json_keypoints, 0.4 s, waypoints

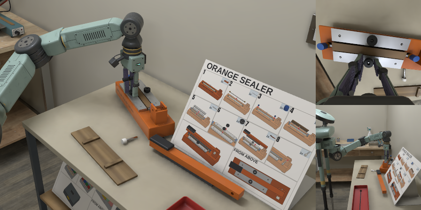R 755 -97 928, 0 0 -100, -27 -96 0, 28. Base. Camera -86 -970 1630, 63 56 -53, 68 -73 3
{"arm": {"points": [754.5, -96.7, 1048.1, 761.0, -73.8, 928.1, 748.2, -120.2, 928.2]}, "base": [0.0, 0.0, 0.000]}

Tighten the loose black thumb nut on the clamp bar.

{"arm": {"points": [755.0, -97.2, 1048.3, 741.4, -77.4, 928.3, 769.0, -116.9, 928.3]}, "base": [-0.6, 0.0, 0.000]}
